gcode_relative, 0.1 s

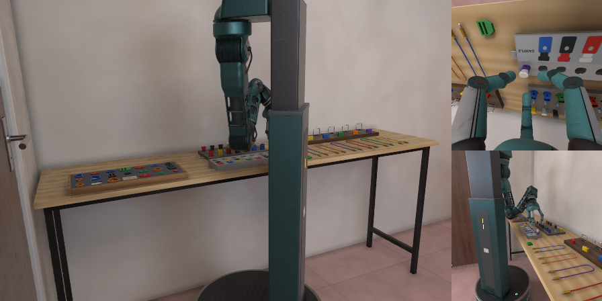R -12 -333 101, -5 -23 -97, 99 14 -9, 45, tips 0 -31 152, 27 15 152, -27 16 152. Base. Camera -294 1246 426, 30 -92 -24, -95 -31 -3

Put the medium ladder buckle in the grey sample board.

G91 G1 X-28.2 Y-2.4 Z-5.2 A1.3 B-0.7 C-5.3 S45.7
